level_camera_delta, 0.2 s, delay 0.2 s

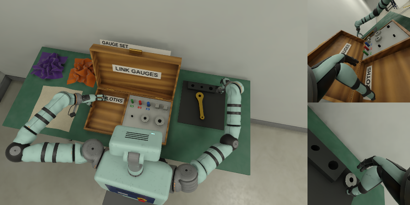R 442 1058 516, 0 100 0, 19 0 98, 59, tips 12 3 105, 18 75 106, 3 75 105. L -326 979 379, 24 97 9, -90 26 -36, 81, tips 13 10 103, 18 -89 104, 3 -90 105. Base. Camera 1107, 0 93 36, 100 0 0

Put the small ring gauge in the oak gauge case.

R500525502500500500499t500500500i500501500m500501500 L500500500i500500500
